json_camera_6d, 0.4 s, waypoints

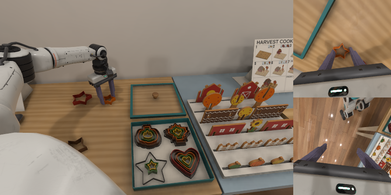R 431 250 18, 0 76 64, -27 -62 74, 128. L -208 7 777, 0 77 64, -66 48 -58, 59. Base. Head 40 40. Camera 527, 0 -77 -64
{"right": {"position": [0.431, 0.250, 0.018], "rotation": [-0.963, 0.174, -0.204, -0.268, -0.621, 0.737], "gripper": 0.128}, "left": {"position": [-0.208, 0.007, 0.777], "rotation": [0.752, 0.424, -0.505, -0.659, 0.482, -0.578], "gripper": 0.059}, "base": [0.000, 0.000, 0.000], "head": [0.701, 0.699]}

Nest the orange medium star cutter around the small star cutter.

{"right": {"position": [0.431, 0.250, 0.018], "rotation": [-0.963, 0.174, -0.204, -0.268, -0.621, 0.737], "gripper": 0.128}, "left": {"position": [-0.206, -0.019, 0.749], "rotation": [0.752, 0.424, -0.505, -0.659, 0.482, -0.577], "gripper": 0.051}, "base": [0.000, 0.000, 0.000], "head": [0.700, 0.699]}
